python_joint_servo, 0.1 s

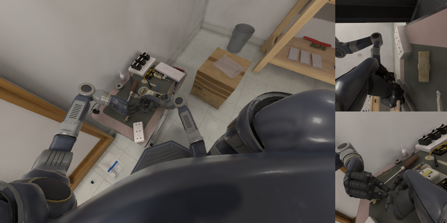R joints 68 -10 -67 95 58 -63 -5, 420 40 519, -16 89 -42, 98 17 1, 5, tips 18 32 107, 18 61 108, 6 43 73, -10 40 66, -22 39 59. L joints 42 45 -72 73 107 -95 -152, 418 52 533, 18 -77 -61, 95 30 -11, 0, tips 15 -40 124, 16 -54 126, 7 -44 67, -10 -41 60, -22 -40 54. Torso joints 243. Camera 91 -19 1083, 42 -14 -90, -31 -95 0
right.servo_j([1.181, -0.171, -1.173, 1.655, 1.020, -1.104, -0.080])
right.gripper.move(0.005)
right.move_thumb(0.018, 0.032, 0.107)
right.move_index(0.018, 0.061, 0.108)
right.move_middle(0.006, 0.043, 0.073)
right.move_ring(-0.010, 0.040, 0.066)
right.move_little(-0.022, 0.039, 0.059)
left.servo_j([0.742, 0.781, -1.250, 1.268, 1.860, -1.663, -2.661])
left.gripper.move(0.000)
left.move_thumb(0.015, -0.040, 0.124)
left.move_index(0.016, -0.054, 0.126)
left.move_middle(0.007, -0.044, 0.067)
left.move_ring(-0.010, -0.041, 0.060)
left.move_little(-0.022, -0.040, 0.054)
torso.move(0.243)

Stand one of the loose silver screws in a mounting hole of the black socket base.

right.servo_j([1.181, -0.170, -1.169, 1.657, 1.022, -1.109, -0.080])
right.gripper.move(0.004)
right.move_thumb(0.018, 0.033, 0.107)
right.move_index(0.018, 0.061, 0.107)
right.move_middle(0.006, 0.043, 0.074)
right.move_ring(-0.010, 0.040, 0.065)
right.move_little(-0.021, 0.039, 0.060)
left.move_thumb(0.016, -0.044, 0.123)
left.move_index(0.016, -0.050, 0.124)
left.move_middle(0.007, -0.044, 0.068)
left.move_little(-0.020, -0.040, 0.055)
